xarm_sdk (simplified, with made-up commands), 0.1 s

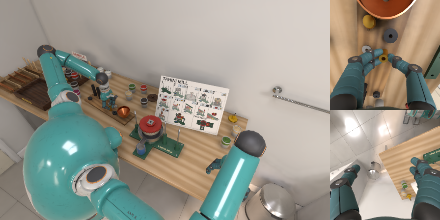R 399 -452 308, 1 0 -100, -14 99 0, 115, tips 0 -67 146, 12 65 147, -12 66 147. L 259 381 54, 1 1 -100, -86 -51 -1, 8, tips 0 13 145, 12 -13 147, -12 -13 147. Base. Camera 64 -546 926, 41 57 -71, 83 -55 3
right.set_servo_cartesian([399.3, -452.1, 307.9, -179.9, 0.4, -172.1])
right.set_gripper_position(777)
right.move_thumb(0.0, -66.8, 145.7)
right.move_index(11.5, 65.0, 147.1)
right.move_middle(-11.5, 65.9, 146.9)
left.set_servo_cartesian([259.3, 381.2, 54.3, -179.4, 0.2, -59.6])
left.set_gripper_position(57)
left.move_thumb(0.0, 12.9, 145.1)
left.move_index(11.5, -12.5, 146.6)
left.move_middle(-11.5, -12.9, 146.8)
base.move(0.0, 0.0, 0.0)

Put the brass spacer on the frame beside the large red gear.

right.set_servo_cartesian([399.2, -452.2, 307.9, -179.9, 0.4, -172.1])
right.set_gripper_position(775)
right.move_thumb(0.0, -67.2, 145.7)
right.move_index(11.5, 64.8, 147.1)
right.move_middle(-11.5, 66.0, 146.9)
left.set_servo_cartesian([263.2, 374.5, 72.1, -179.3, -0.1, -59.6])
left.set_gripper_position(0)
left.move_thumb(0.0, 2.6, 140.9)
left.move_index(11.5, -5.2, 144.1)
left.move_middle(-11.5, -4.3, 143.6)
